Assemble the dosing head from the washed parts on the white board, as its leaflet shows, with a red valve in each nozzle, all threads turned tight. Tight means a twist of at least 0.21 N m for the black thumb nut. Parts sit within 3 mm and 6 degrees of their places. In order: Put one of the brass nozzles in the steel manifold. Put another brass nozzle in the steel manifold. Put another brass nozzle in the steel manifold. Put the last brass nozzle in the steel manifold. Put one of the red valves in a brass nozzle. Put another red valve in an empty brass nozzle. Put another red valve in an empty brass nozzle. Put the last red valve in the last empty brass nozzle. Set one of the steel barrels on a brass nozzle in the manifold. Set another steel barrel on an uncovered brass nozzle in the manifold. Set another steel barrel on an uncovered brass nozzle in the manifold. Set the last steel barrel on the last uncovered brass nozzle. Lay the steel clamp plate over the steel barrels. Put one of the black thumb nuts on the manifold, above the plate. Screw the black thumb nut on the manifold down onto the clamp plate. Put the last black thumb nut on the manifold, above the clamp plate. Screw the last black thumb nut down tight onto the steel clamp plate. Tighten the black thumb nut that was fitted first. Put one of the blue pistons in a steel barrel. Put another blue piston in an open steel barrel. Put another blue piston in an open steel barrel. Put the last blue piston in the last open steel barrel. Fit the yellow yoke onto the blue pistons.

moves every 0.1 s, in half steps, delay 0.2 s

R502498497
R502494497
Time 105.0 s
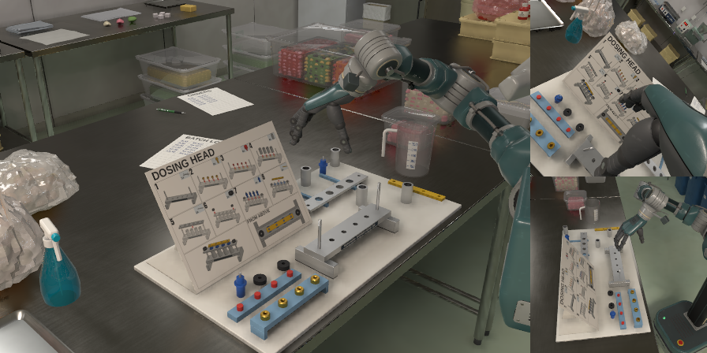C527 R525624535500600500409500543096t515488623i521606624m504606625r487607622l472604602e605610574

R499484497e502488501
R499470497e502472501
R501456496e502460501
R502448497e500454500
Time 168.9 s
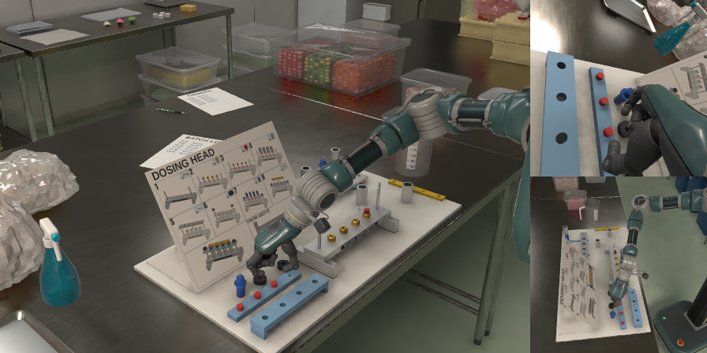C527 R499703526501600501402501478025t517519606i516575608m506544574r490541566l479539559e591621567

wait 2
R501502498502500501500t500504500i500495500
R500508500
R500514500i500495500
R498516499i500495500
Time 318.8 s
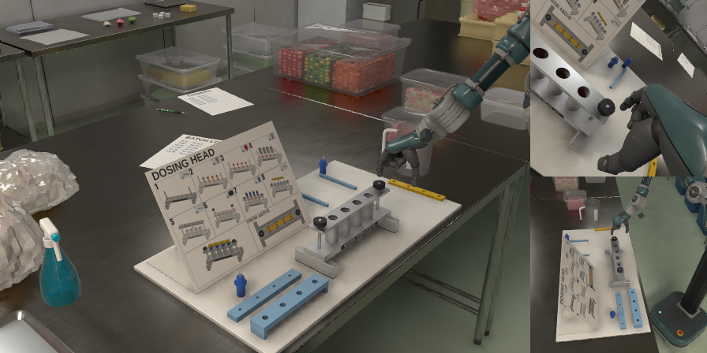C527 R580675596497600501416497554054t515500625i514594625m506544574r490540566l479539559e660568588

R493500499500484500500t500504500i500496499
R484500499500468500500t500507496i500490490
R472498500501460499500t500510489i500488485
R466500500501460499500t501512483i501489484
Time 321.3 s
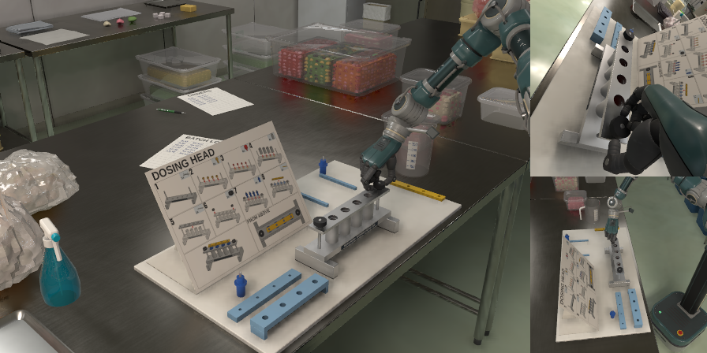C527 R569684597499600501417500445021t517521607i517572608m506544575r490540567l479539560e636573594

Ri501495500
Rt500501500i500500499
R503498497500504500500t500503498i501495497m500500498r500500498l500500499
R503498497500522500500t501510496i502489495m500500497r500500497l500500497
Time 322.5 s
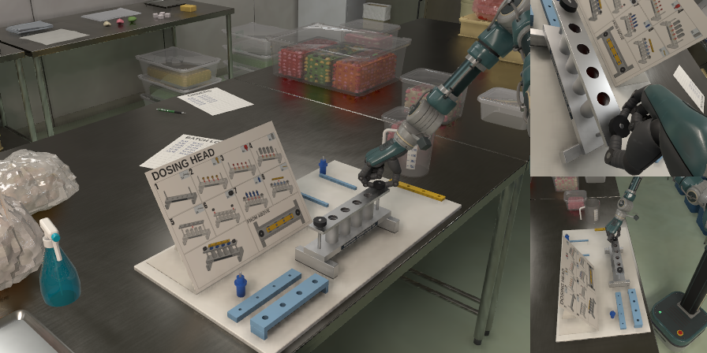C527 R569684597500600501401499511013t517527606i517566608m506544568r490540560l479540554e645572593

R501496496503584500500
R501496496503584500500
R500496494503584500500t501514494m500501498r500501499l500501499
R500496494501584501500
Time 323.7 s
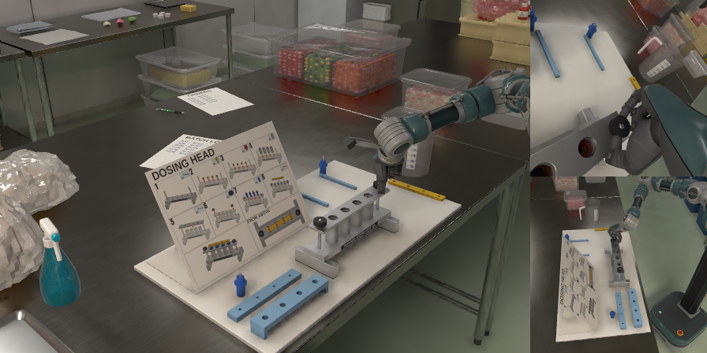C527 R570685596500600501519499598013t517527606i518566608m506545563r490542556l478542551e644617595

hold
hold
Rt502511496i502487494r500501500
Rt501504499i501495499r500501500
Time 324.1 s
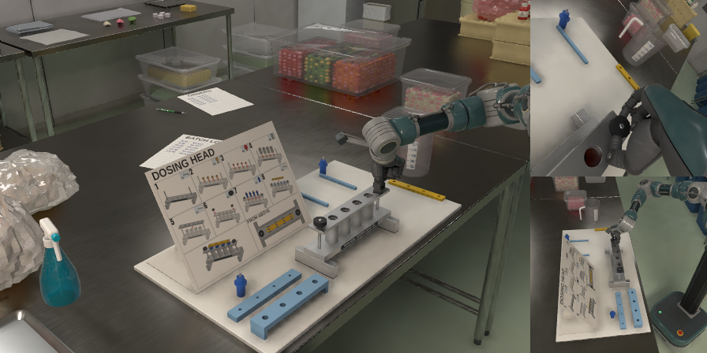C527 R570685596501600500539499592013t516527606i518566608m506545563r490542556l478542551e639626593

Rt500499500i500501500r500499500
Rt500499500r500499500
Rt500498499i500501499
Rt500497500i500501499
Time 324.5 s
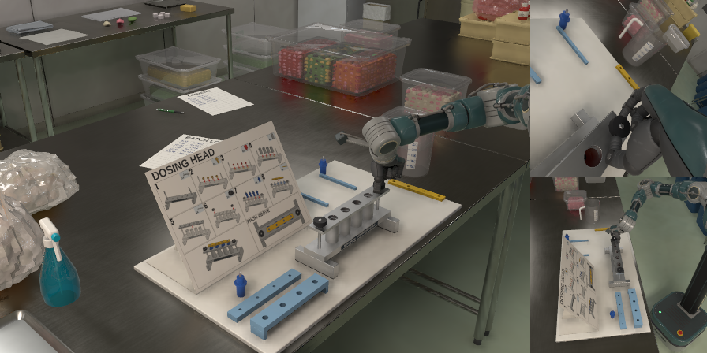C527 R570684596501600500538499592015t516526607i517568609m506545563r490542556l478542551e639626593

Rt499494499i499506499m500500502r500500501l500499501
Rt499491500i499508499m500499505r500498503l501497503
Rt500495500i499506500m500498507r500499506l500499504
Rt501499500m500499507r500499504l500499503
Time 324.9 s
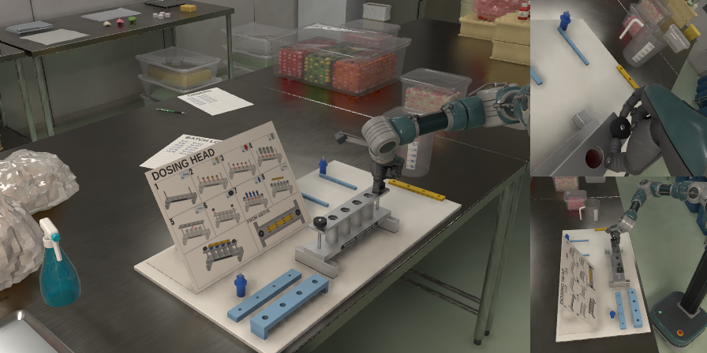C527 R570684596501600500538499592022t516521607i517572608m506545564r490542557l478541551e639626593

R503498497501498499500m500500506r500500503l501499505
R503498497501476499500r500500502l501499504
R503498497500452500500i500499500m500500502r500500502l501500504
R503498497500434500500m500500501r500500502l500500502
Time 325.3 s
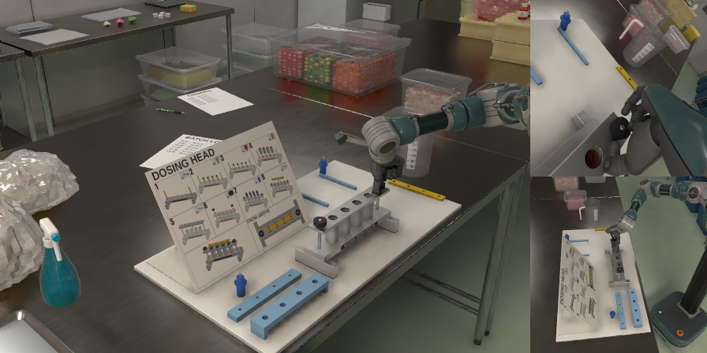C527 R570684596501600501537499593026t516518607i516576608m506543573r490540562l478539556e639626593

R503500497500426500500r500500502
R503500497500418500500r500500502
R501498499499414501500r500500502
R500498497497410500500
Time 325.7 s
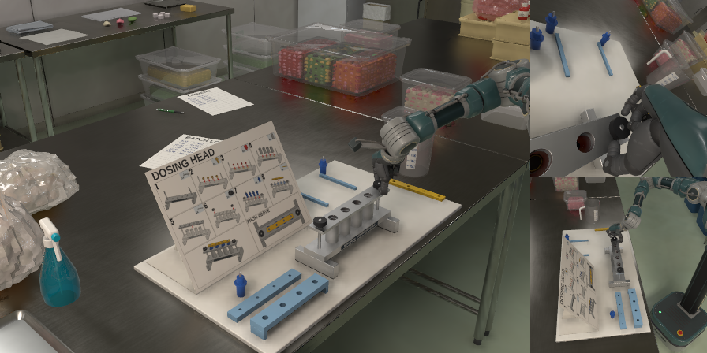C527 R570684597501600502491498600026t516518606i516575608m506543574r490540564l478539559e646613595

R500498497497408500500
R500498497497406500500
R501498499499406501500
R501500501499408501500
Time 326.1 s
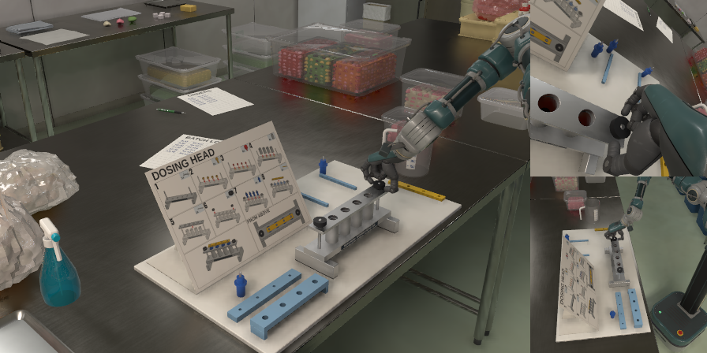C527 R570684597501600502434499575026t516518606i516575608m506543574r490540566l478539559e649587596

R500500500499412501500
R500498500499416501500
R499498499500420500500
R500498500500428500500
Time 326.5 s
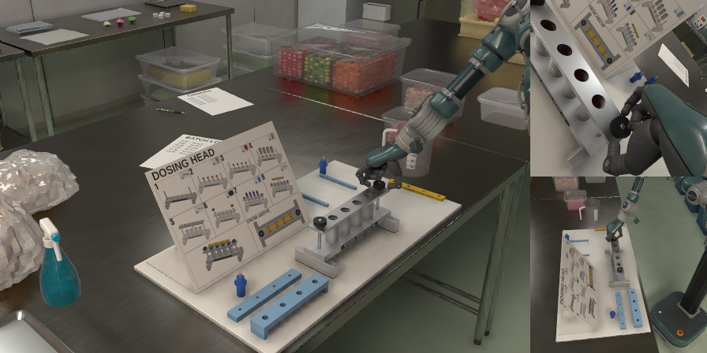C527 R569684597500600501402500520026t516518606i516575608m506543574r490540566l478539559e647574593

R499498499497438500500
R500498497497462500500
hold
hold
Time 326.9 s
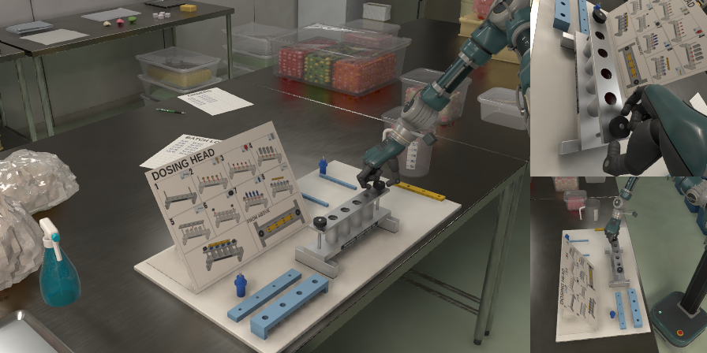C527 R569684597500600501404500473026t516518606i516575608m506543574r490540566l478539559e640571593

hold
Rt500503500i500497500
R501498499t501505500i501495500
Ri501495500
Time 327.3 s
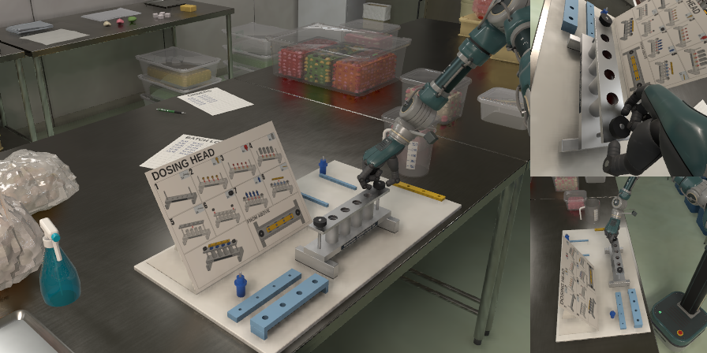C527 R569684597500600501404500470025t516519606i516575608m506543574r490540566l478539559e639571593

Ri501495500
Rt500501500i500495500
Rt500502500i500495500
Rt500503500i500500499
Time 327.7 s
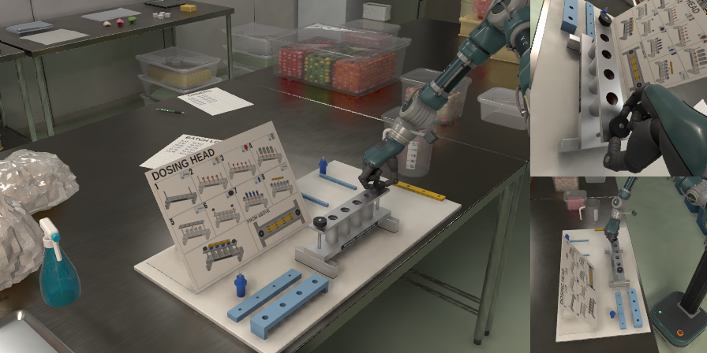C527 R569684597500600501404500471017t517523607i517568608m506543574r490540566l478539559e639571593

Rt500501499i501497498
Rt501507497i502491496m500500498r500500498l501501498
Rt501512496i502486494m500500497r500500497
R503498497501504501500t501512496m500500497l501500497
R503498497501520501500t501513496i502486494m500500497r500500497l500500498
R503498497500542500500m500500497r500500497l500500498
R503498497500558500500t502513495i503486494m500500497l500500498
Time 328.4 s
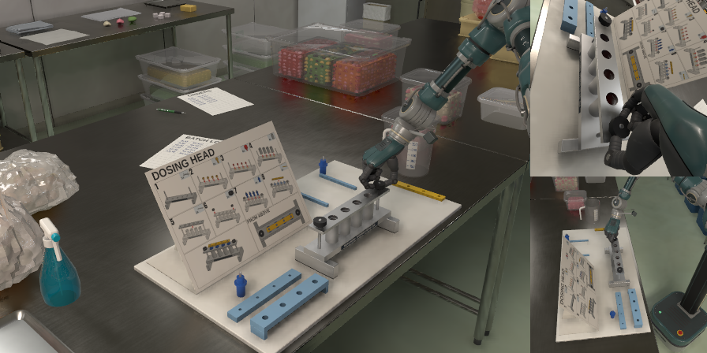C527 R569684597500600501404500471014t517526606i517566607m506544571r490540563l479540557e640571593

R503498497501564501500t501511496i502487495m500500497r500500497l501501498
R503498497501570501500t501509497i502489496m500500497l501501498
R503498497500574500500t501510496i502487494m500500497r500501497l500501498e524528504
R503498497501578499500t501512495i503486493m500500497l500500498
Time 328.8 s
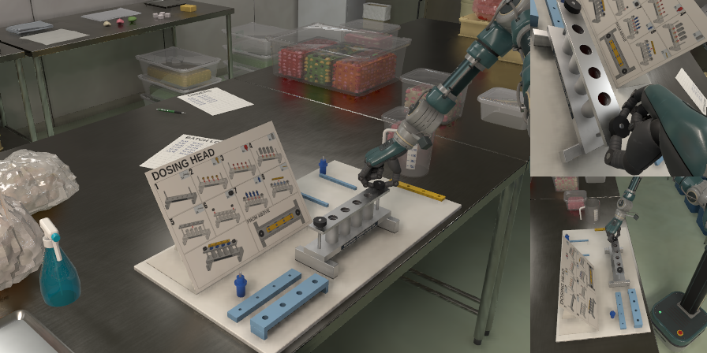C527 R569684597500600501400500507013t517526606i518566608m506544568r490540560l479540554e645572593

R501498496501580499500t501514494i503484492m500501498r500501498l500501498
R503498494503582500500m500501498
R501498496501584501500r500501499l500501499
R501498496501584501500t502514494
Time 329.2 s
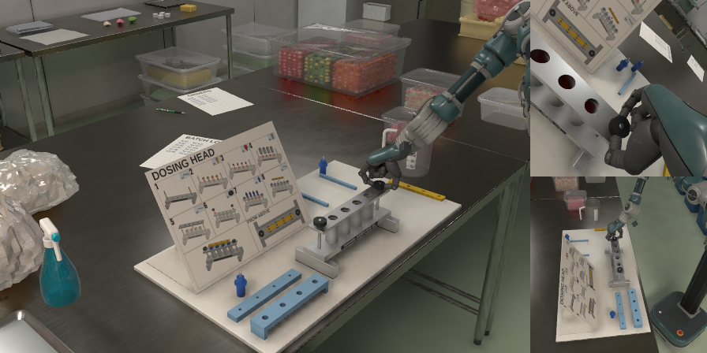C527 R570684597500600501418500557013t517527606i518566608m506544564r490541557l479541552e649579594

R501496496501582499500
R499496496501580499500r499501499
R499496496503578500500
R499496496503574500500
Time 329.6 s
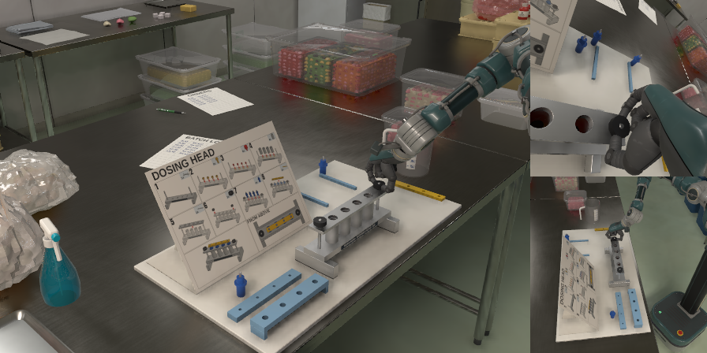C527 R570684597500600501463499593013t517527606i518566608m506545563r490542557l478542551e649596596

R497496497501568501500
R497496497501562501500
R499496499501554501500
R499496499500534500500
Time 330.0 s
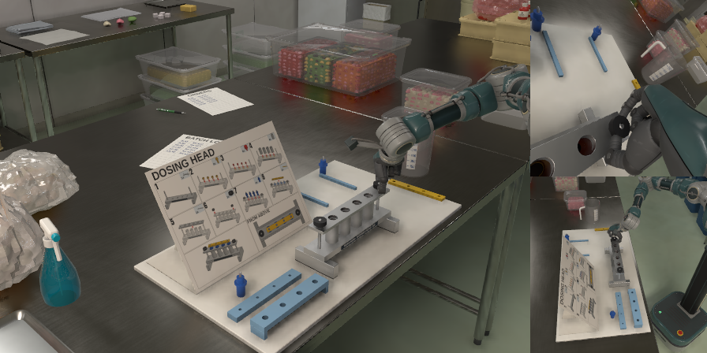C527 R570685596501600501514499599013t517527606i518566608m506545563r490542556l478542551e644617595

R499496499500514500500
hold
hold
R503498497
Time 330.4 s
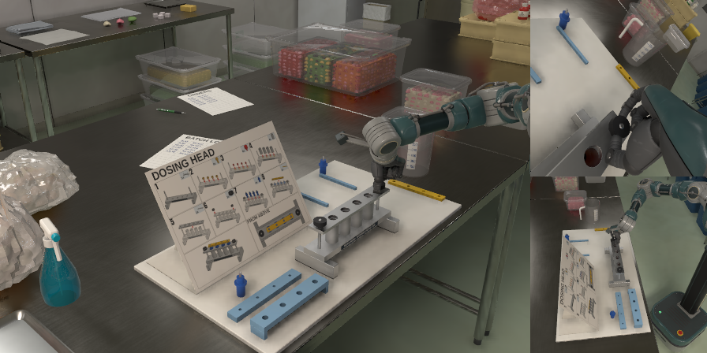C527 R570685596501600500539499592013t517527606i518566608m506545563r490542556l478542551e639625593

R503498497500500500500
hold
R500498497
R503498497
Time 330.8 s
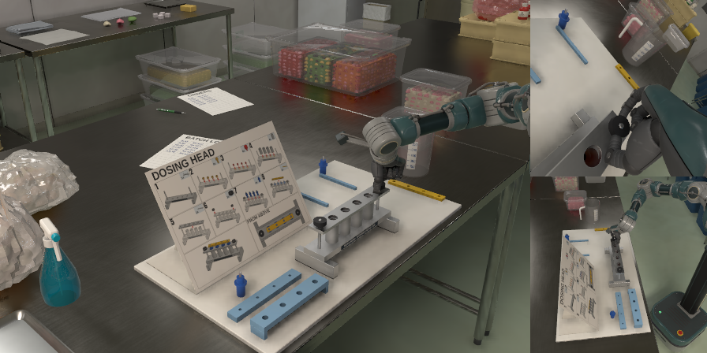C527 R570685596501600500539499592013t517527606i518566608m506545563r490542556l478542551e639625593

hold
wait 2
Rt501510496i501488495
Rt500503499i500496499
Rt500499500i500501500
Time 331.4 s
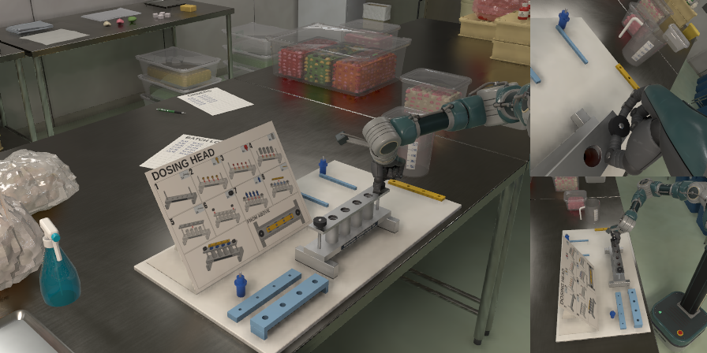C527 R570685596501600500539499592013t518527606i518566608m506545563r490542556l478542551e640625593

hold
Rt499498500i500501500
Rt499497500i500501500
Rt498493500i499506499m500499502r500499502l500499501
Rt499492500i499508499m500499506r500499504l500498504
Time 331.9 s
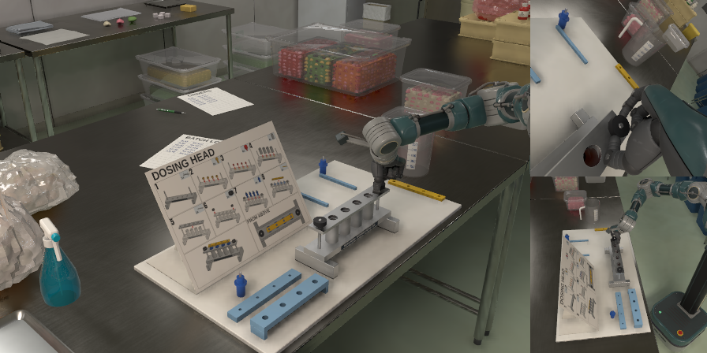C527 R571685596501600500539499592017t518525607i518569609m506545563r490542556l478542551e640625593

Rt499496500i499506499m500499508l500499503
Ri499502500m500499507r500499506l501499505
R499498499500494500500m500500505
R497498500501474501500m500500503r500499505l500500503
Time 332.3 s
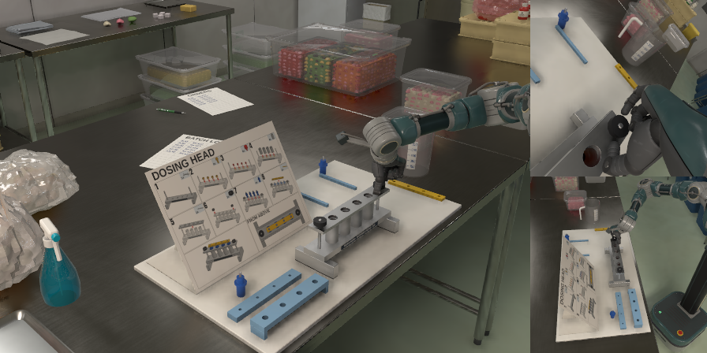C527 R571685596501600500539499592027t516518607i517576608m506543570r490541560l478540554e640625593

R497496500501450501500m500501502r500500502l500500502
R501496499500434500500r500500502
R503498497500424500500
R503498497500418500500l501500501
